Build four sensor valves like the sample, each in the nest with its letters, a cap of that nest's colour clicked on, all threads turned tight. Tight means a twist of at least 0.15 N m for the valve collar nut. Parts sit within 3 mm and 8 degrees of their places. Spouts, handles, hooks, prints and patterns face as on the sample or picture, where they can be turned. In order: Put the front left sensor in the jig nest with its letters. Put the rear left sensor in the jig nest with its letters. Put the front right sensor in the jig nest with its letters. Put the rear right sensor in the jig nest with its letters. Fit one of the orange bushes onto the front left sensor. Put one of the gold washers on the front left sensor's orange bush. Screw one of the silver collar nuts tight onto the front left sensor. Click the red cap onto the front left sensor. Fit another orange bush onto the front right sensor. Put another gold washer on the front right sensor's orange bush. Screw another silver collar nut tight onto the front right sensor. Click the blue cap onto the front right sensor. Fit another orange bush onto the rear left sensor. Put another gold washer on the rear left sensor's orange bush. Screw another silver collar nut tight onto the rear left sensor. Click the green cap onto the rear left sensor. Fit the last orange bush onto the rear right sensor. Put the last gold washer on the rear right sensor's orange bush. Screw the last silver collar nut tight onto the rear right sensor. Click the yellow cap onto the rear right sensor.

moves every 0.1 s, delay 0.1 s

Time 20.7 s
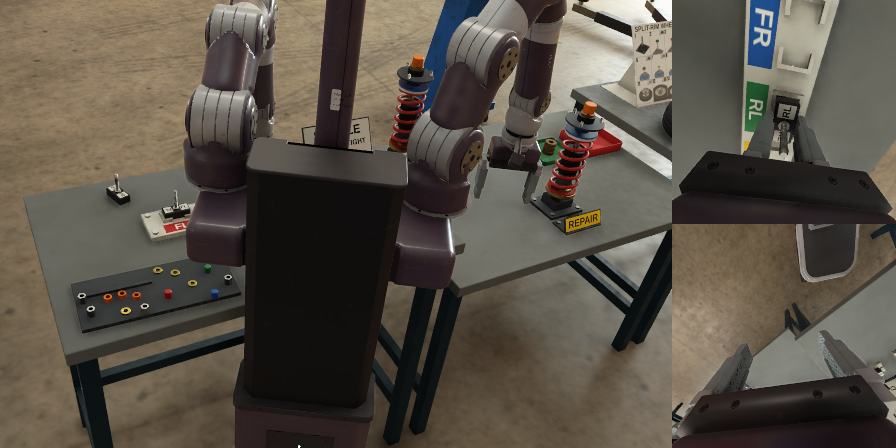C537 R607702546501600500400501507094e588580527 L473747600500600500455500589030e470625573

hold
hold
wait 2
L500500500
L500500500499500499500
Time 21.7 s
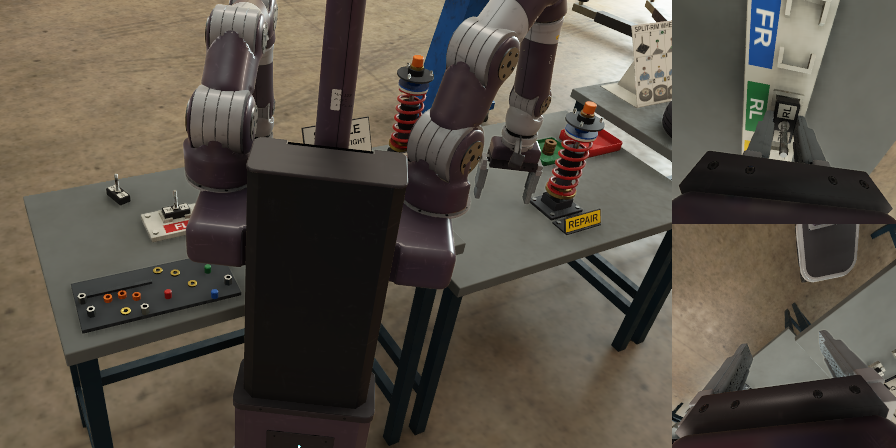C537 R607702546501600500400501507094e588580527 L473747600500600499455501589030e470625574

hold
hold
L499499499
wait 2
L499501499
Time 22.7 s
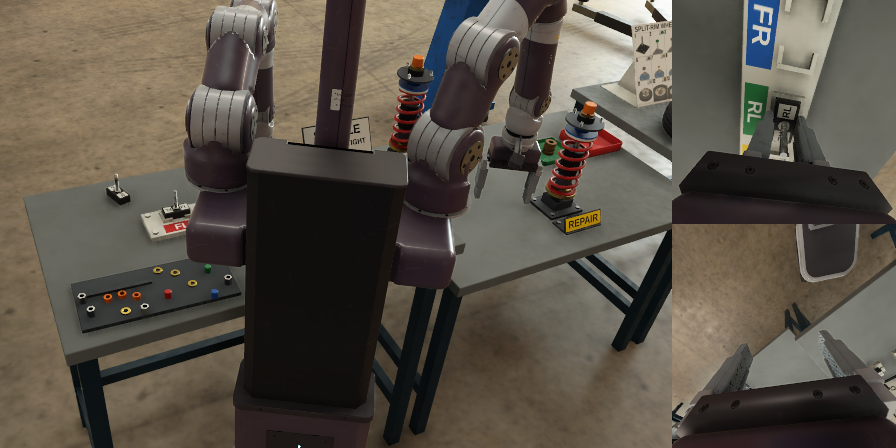C537 R607702546501600500400501507094e588580527 L473750600500600499455501589030e470627574

hold
hold
L499498499
L499492499
L499483499500500500505
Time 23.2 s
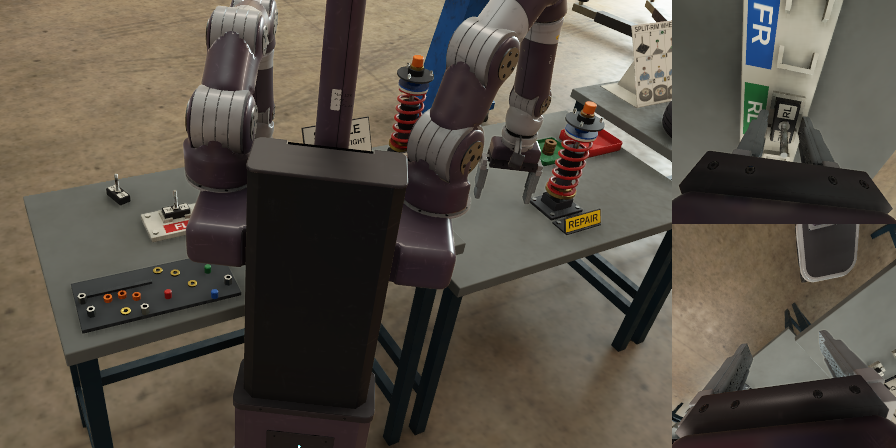C537 R607702546501600500400501507094e588580527 L473750600500600500455500589044e470627574

L498469499500496500500
L494460498500491500500
L481464497500484500500
L467475496499476500500
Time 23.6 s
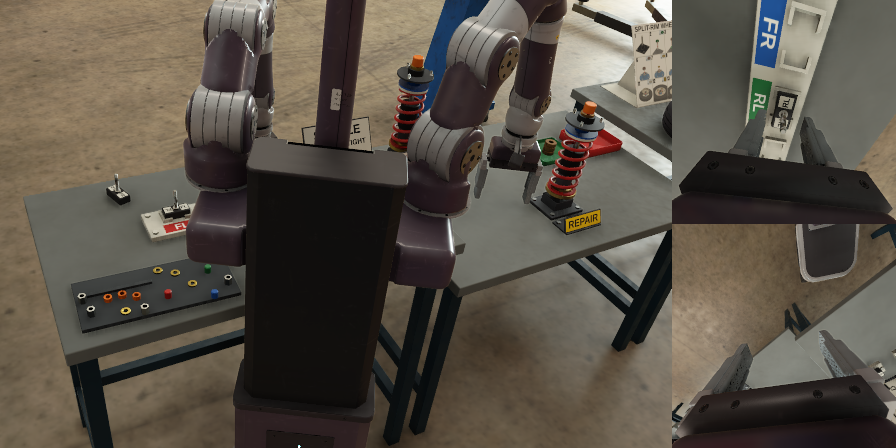C537 R607702546501600500400501507094e588580527 L472738600500600500449500586049e469617571

L456489495499470500500
L449498495500466500500
L446502494500464500500
L445503494500463500500
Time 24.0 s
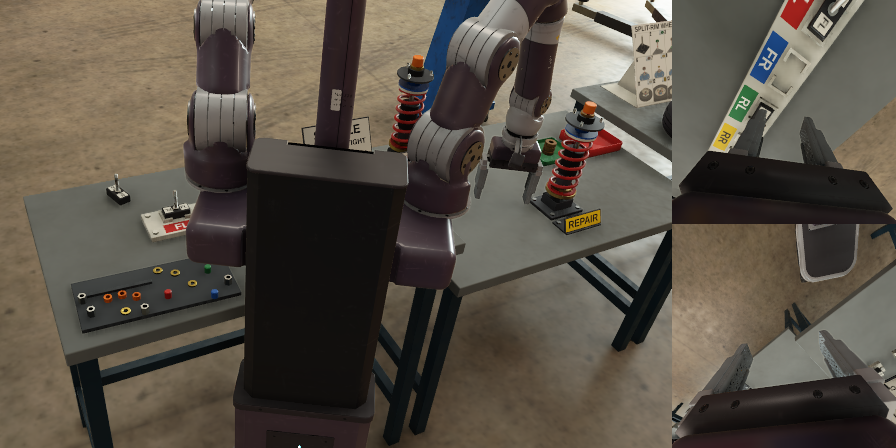C537 R607702546501600500400501507094e588580527 L455732599501600500419500559049e457611568

L445503493500463501500
L446502493499464501500
L446502494499463501500
L446503494500463501500
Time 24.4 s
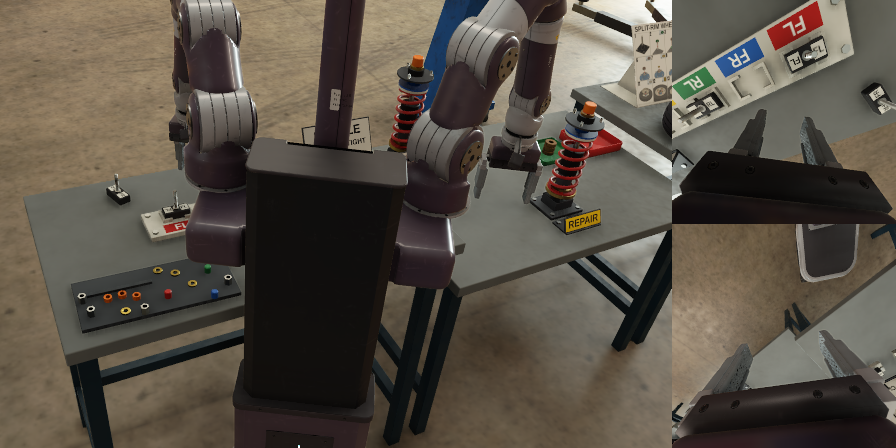C537 R607702546501600500400501507094e588580527 L432733597501600500400501509049e442614566

L446503494500464501500
L446502494500465501500
L447502494500467501500
L449502494500471501500
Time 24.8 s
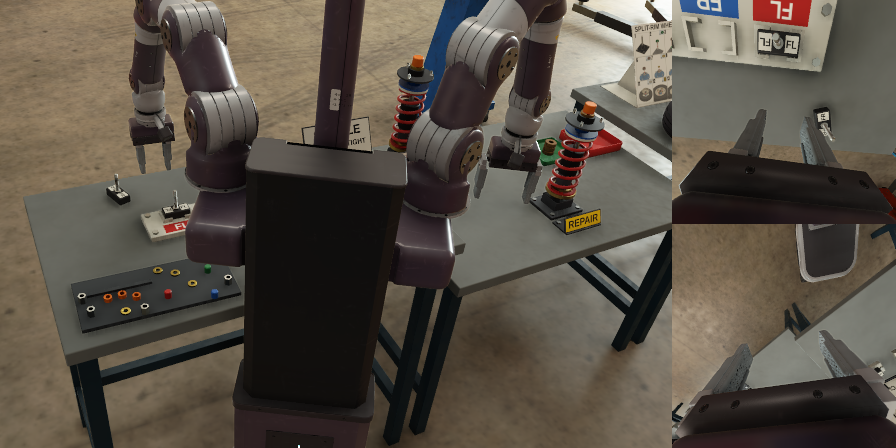C537 R607702546501600500400501507094e588580527 L409734596501600500410501457049e428618563

L457502495500479501500
L467502496500486501500
L480503497500493501500
L492504498
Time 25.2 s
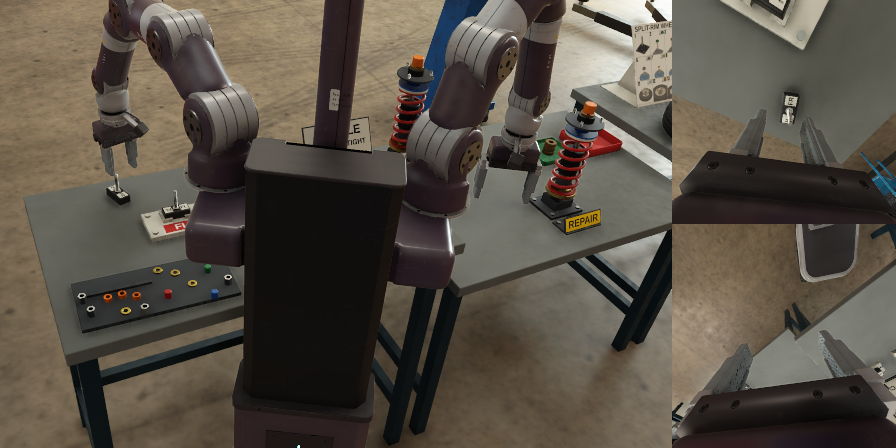C537 R607702546501600500400501507094e588580527 L391735595501600500429501430049e418624560

L498503499
hold
hold
hold
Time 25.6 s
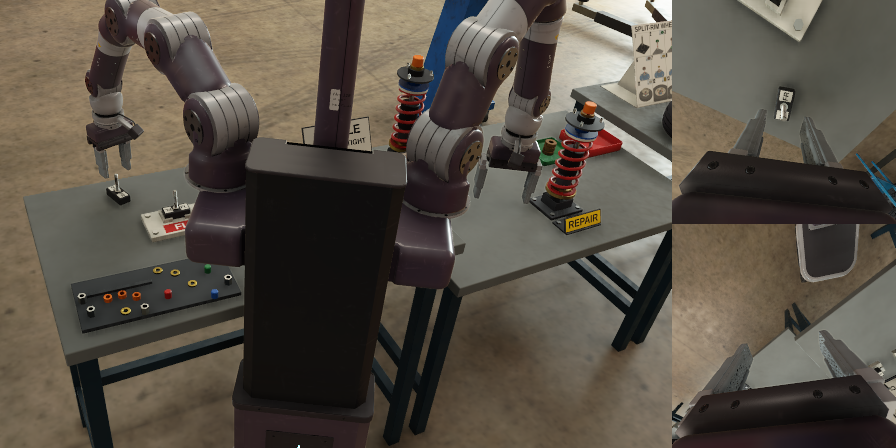C537 R607702546501600500400501507094e588580527 L388737595500600500430500429049e416626560

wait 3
L501499499
hold
L501498499
hold
hold
L500504500
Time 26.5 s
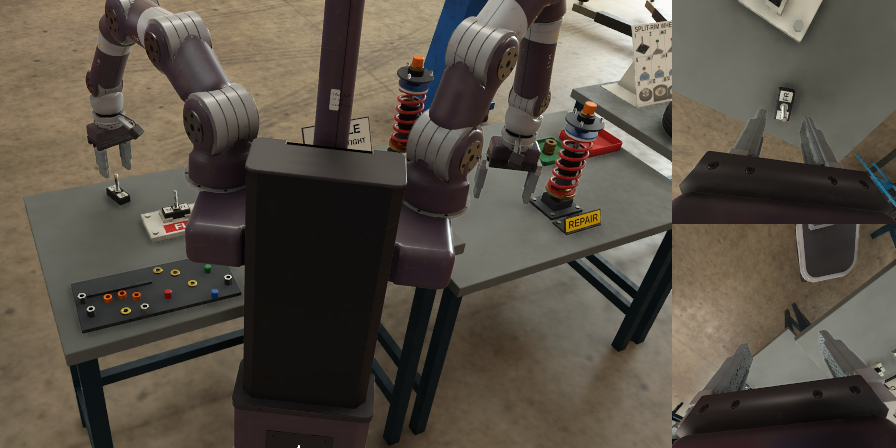C537 R607702546501600500400501507094e588580527 L389737595500600500430500429049e417626560

L500511500
L500520499
L500526499
L501527499
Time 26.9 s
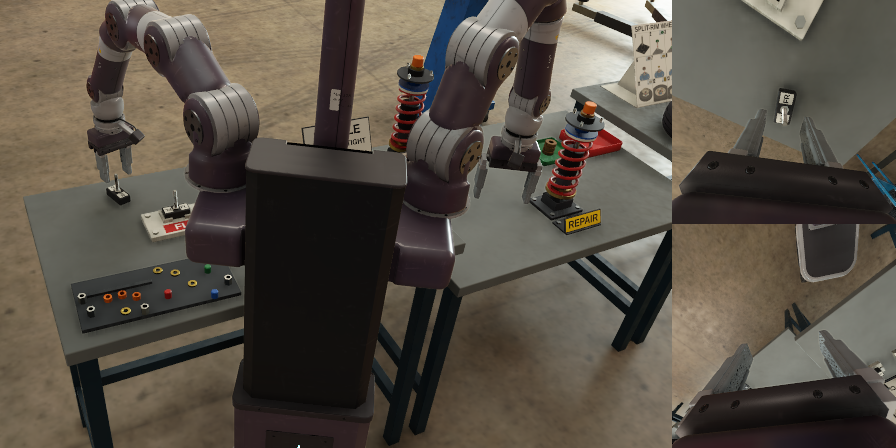C537 R607702546501600500400501507094e588580527 L389742595500600500430500429049e416630561

L501523499
L501516499
L500509499
L500504500
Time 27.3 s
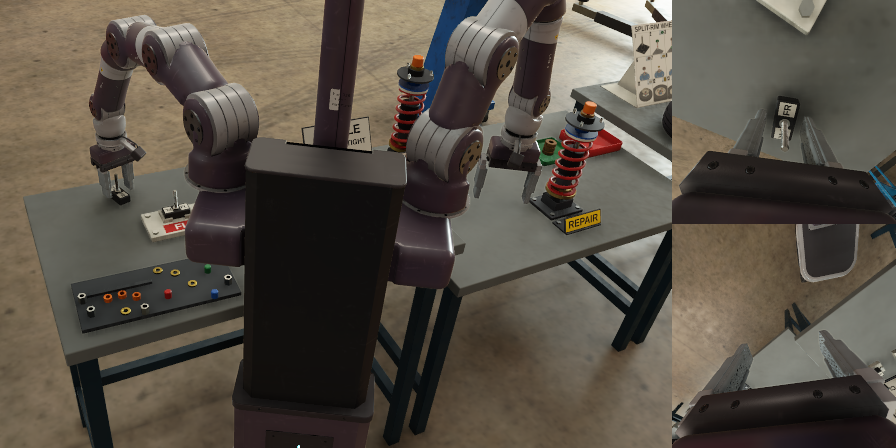C537 R607702546501600500400501507094e588580527 L389751595500600500430500429049e415639562

L500501499501500500473
hold
hold
hold
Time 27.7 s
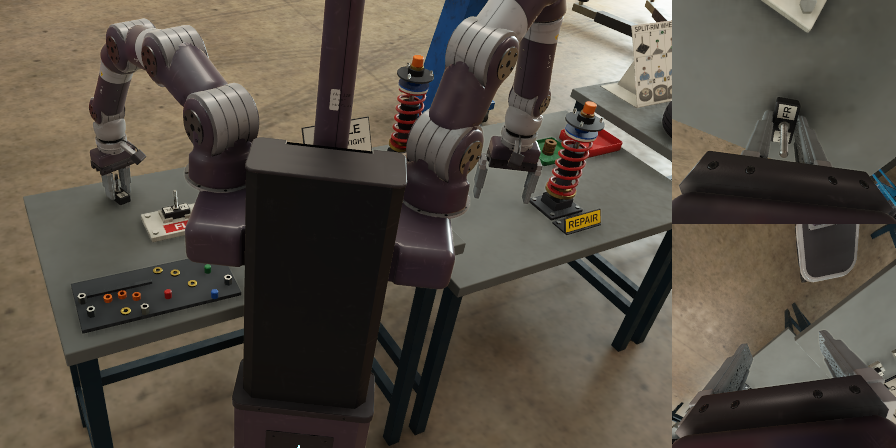C537 R607702546501600500400501507094e588580527 L389753595500600501430501429030e415641562

L501497499
L502490499500499500500
L507483499500498500500
L521479498499492500500
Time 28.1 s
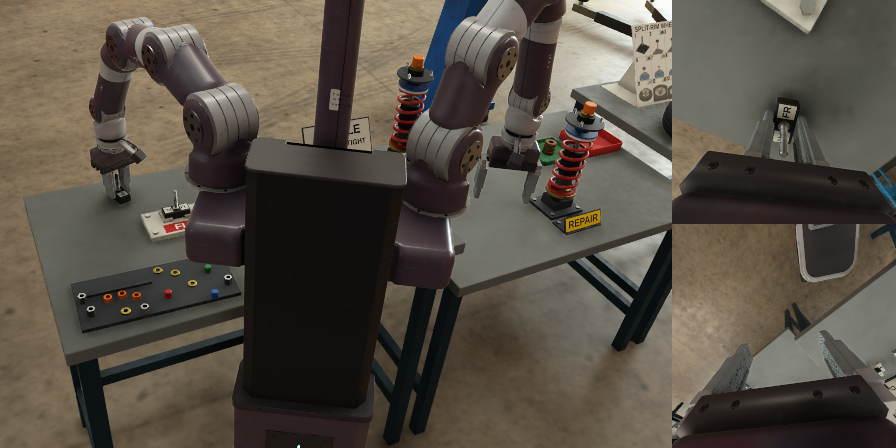C537 R607702546501600500400501507094e588580527 L389752595500600501430501428030e415639561

L535479496499484500500
L547484495500475500500
L555490495500468500500
L557493495500465499500
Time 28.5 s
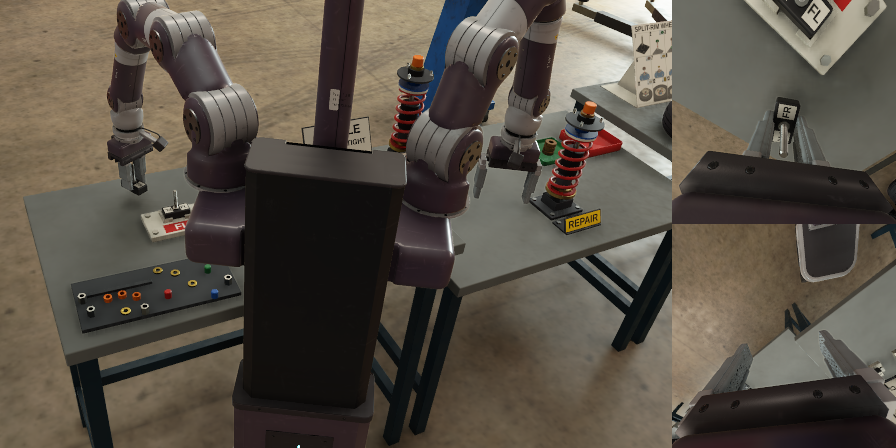C537 R607702546501600500400501507094e588580527 L402744594499600501448500415030e422627563

L556493495500464499500
L556493495500464499500
L557493495500464499500
L556494495500466499500
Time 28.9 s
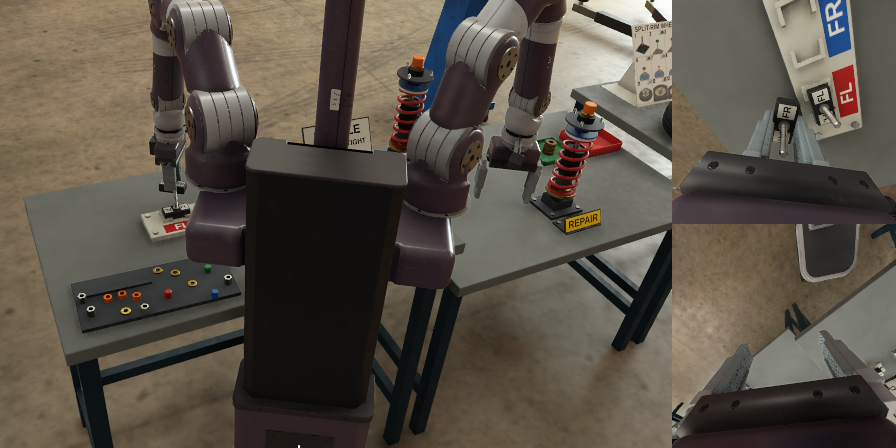C537 R607702546501600500400501507094e588580527 L423742591499600501491500400030e436619566

L552497495500469499500
L540506496500478499500
L526515497500487499500
L512515498500494499500
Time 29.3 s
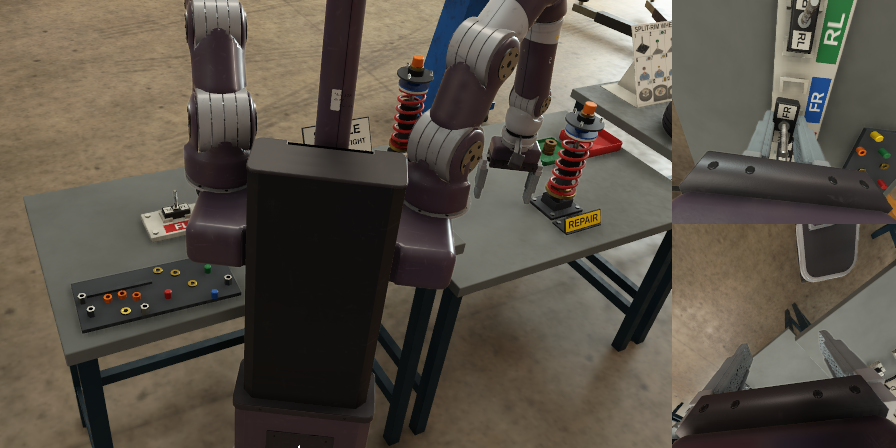C537 R607702546501600500400501507094e588580527 L447741589499600500540501408030e451617568

L504511499
hold
L500501499
hold
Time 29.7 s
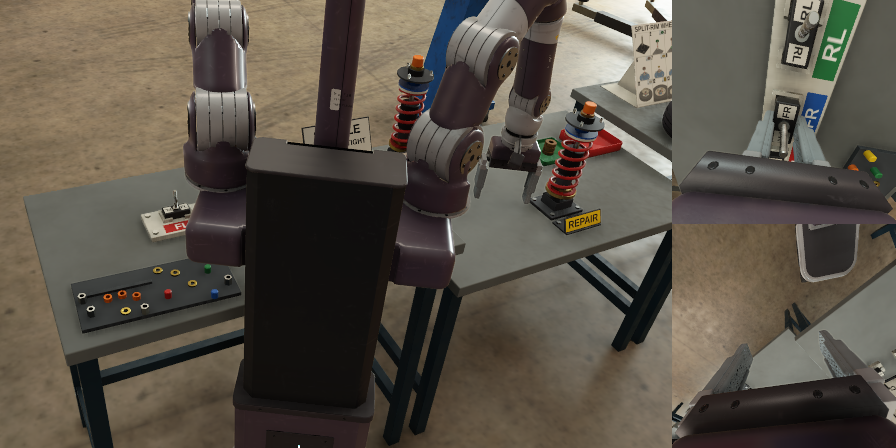C537 R607702546501600500400501507094e588580527 L450746588500600500545500411030e453621570

hold
hold
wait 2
L499499499
hold
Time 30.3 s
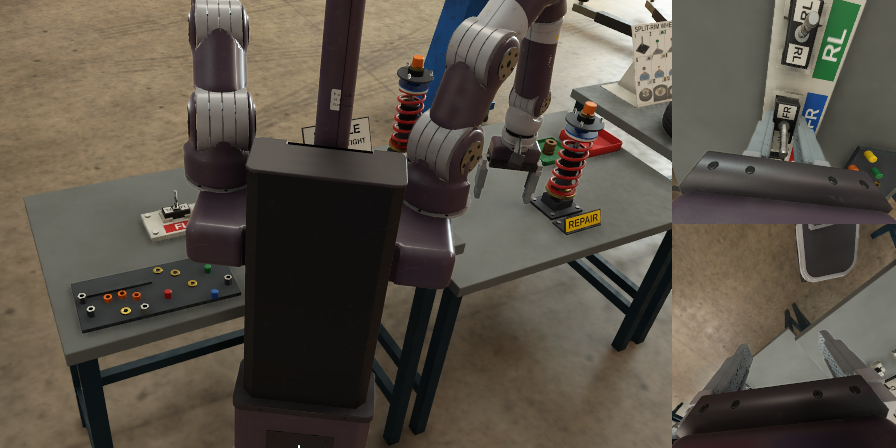C537 R607702546501600500400501507094e588580527 L450746588500600500545500410030e453621570

L499499499
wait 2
L500500499
L500501498
L500502498
L499502499
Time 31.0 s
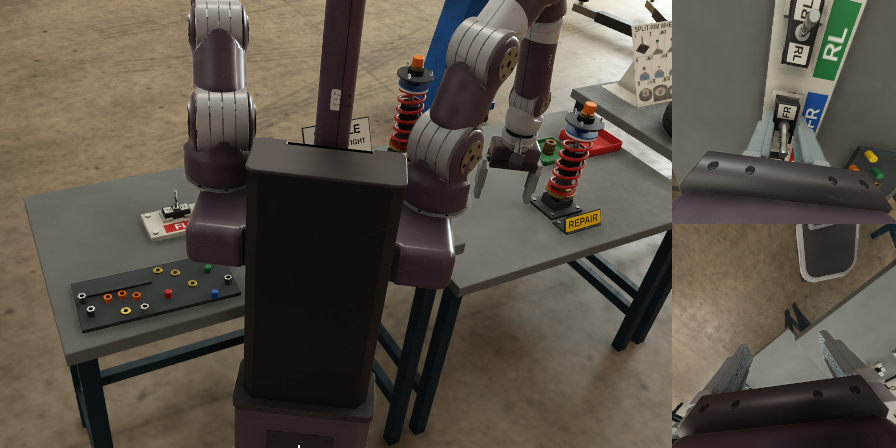C537 R607702546501600500400501507094e588580527 L450747588500600500545500410030e452622570

L499503499
L500503499
L500502499
hold
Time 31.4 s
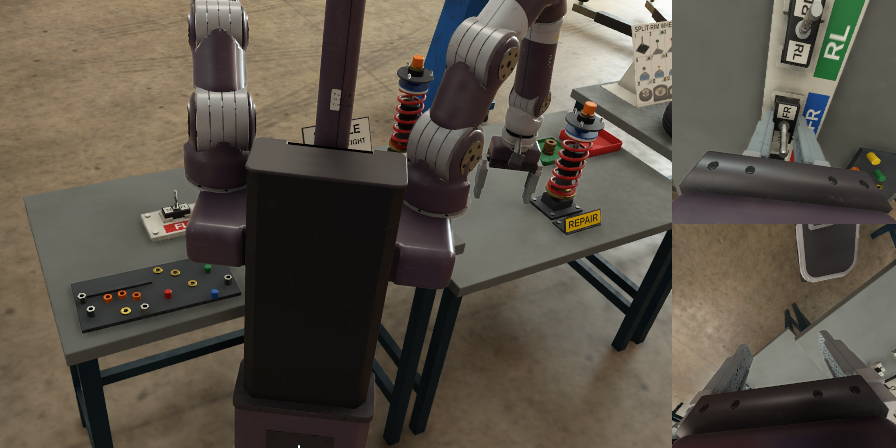C537 R607702546501600500400501507094e588580527 L450748588500600500545500411030e452623571

hold
hold
L500501499
L500503499
L500503500
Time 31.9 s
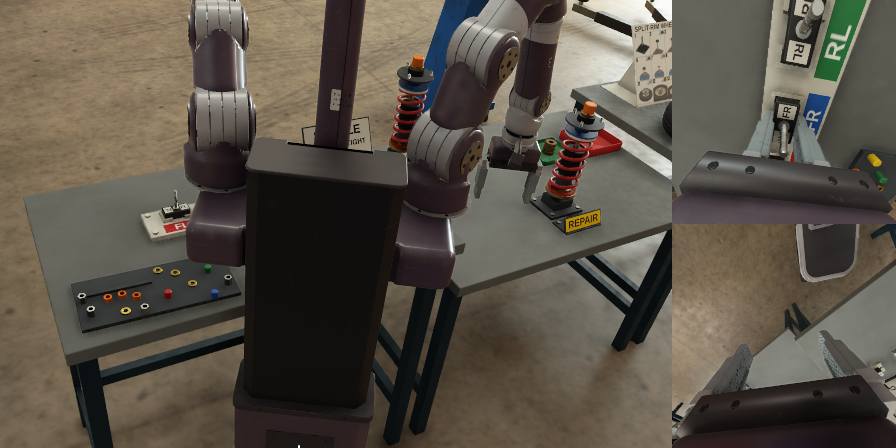C537 R607702546501600500400501507094e588580527 L450749588500600500545500411030e452624571

L500501499500500501514
hold
hold
hold
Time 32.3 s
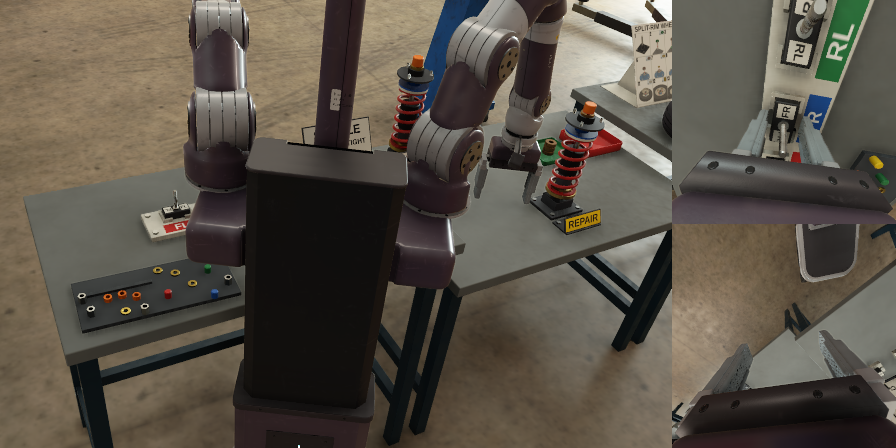C537 R607702546501600500400501507094e588580527 L450750588499600500545500411044e453625571

L499499499
L499493499
L500486499
L500475500
L500467499
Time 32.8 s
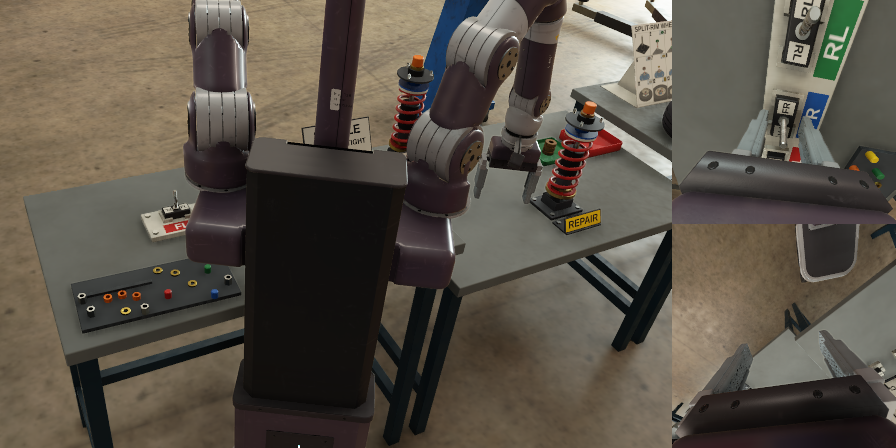C537 R607702546501600500400501507094e588580527 L450746588499600500545500411044e453622570

L500465499
L500469499
L500478499
L499487499
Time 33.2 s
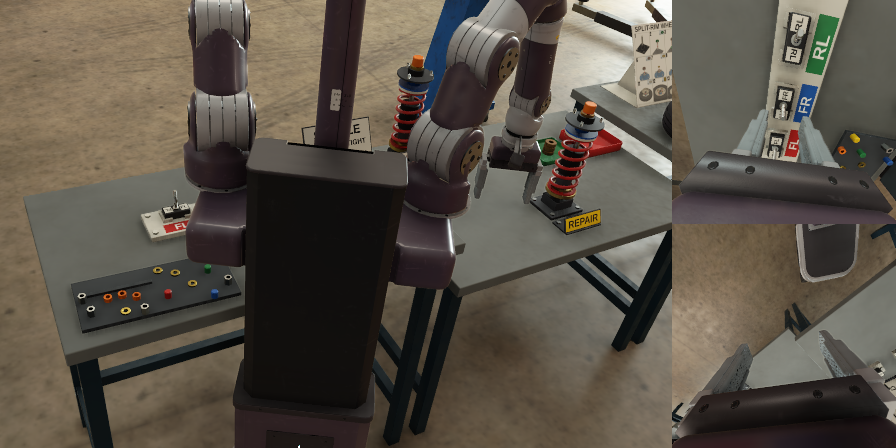C537 R607702546501600500400501507094e588580527 L450732588499600501545501410044e454610565

L499493499
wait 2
L500500499
hold
B499493503
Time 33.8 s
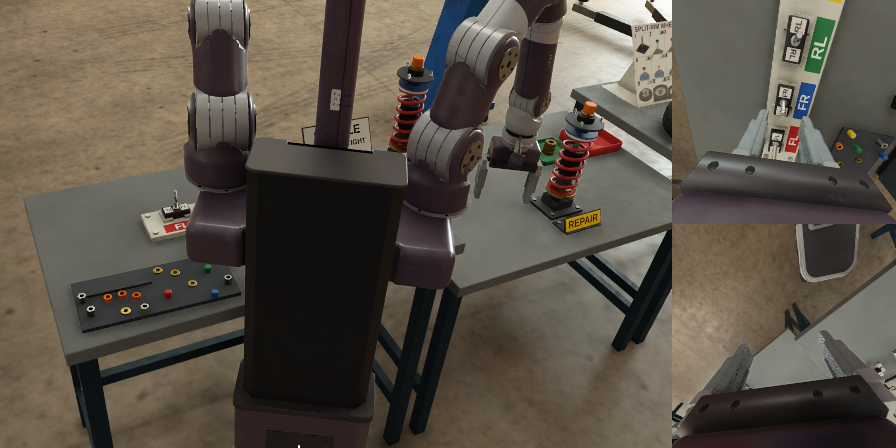C537 R607702546501600500400501507094e588580527 L450730588499600500545500411044e454607564

B496481509
B493468515
B492457519
B490447523
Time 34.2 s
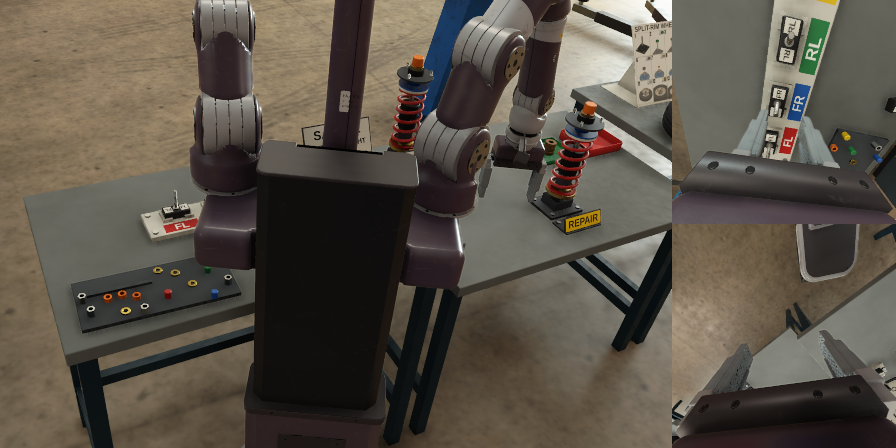C537 R611701546501600500400501504094e594580527 L453730585500600500547500412044e459607561

B489441526
B489438528
B489439527
B489443525
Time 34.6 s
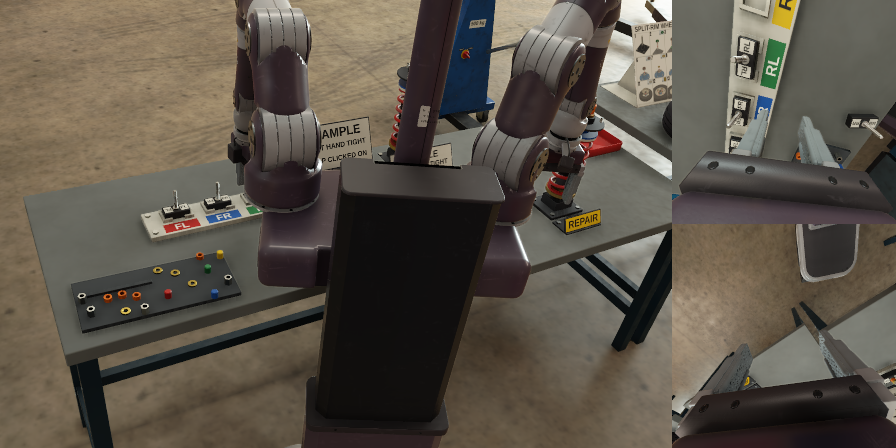C537 R632702547501600501400501497094e615580527 L472730574499600500553501415044e478607551

B491451522
B493460519
B494471514
B497484507
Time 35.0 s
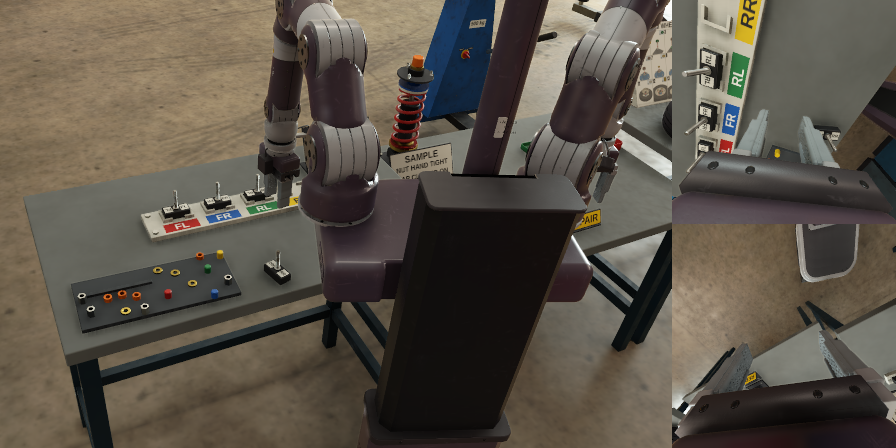C537 R650702550500600501401500490094e633580529 L488729566499600500559501419044e495607543

hold
hold
hold
hold
